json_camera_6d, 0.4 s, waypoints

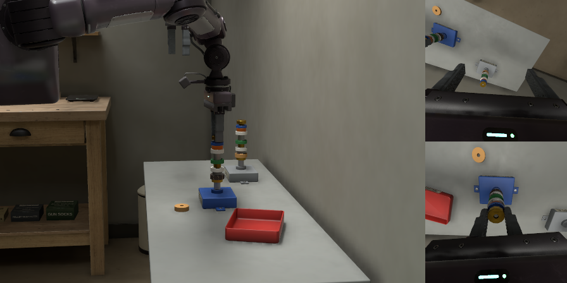R 12 -14 1648, 0 98 18, -25 -17 95, 29. L -101 -270 1855, 0 98 18, -40 -17 90, 110. Base. Camera 467, 0 -98 -18
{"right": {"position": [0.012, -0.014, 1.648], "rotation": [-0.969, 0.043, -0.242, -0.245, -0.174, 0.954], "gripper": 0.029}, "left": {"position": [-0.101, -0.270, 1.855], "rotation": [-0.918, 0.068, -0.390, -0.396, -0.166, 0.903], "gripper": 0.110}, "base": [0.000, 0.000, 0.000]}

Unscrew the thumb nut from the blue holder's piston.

{"right": {"position": [0.012, -0.017, 1.647], "rotation": [-0.733, 0.121, -0.670, -0.680, -0.131, 0.721], "gripper": 0.000}, "left": {"position": [-0.101, -0.270, 1.855], "rotation": [-0.918, 0.068, -0.390, -0.396, -0.166, 0.903], "gripper": 0.110}, "base": [0.000, 0.000, 0.000]}
